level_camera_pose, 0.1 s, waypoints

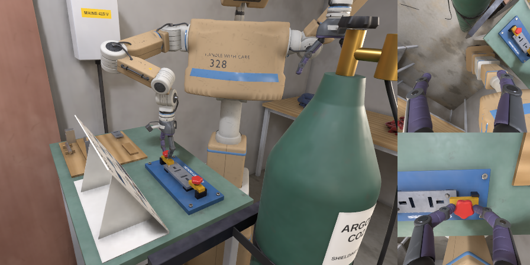R -112 476 905, 0 100 0, -51 0 86, 32, tips 0 -24 145, 0 25 146. L 391 105 769, 0 100 0, -98 0 18, 126, tips 0 75 146, 0 -74 147. Base. Camera 560, 2 39 92, 100 -4 0
R472619476500600500449500586032t500500500i500500500 L598526442500600500402500518126t500500500i500500500 B500500500

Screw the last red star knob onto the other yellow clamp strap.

R472619476500600500499500600017t500522492i500468486
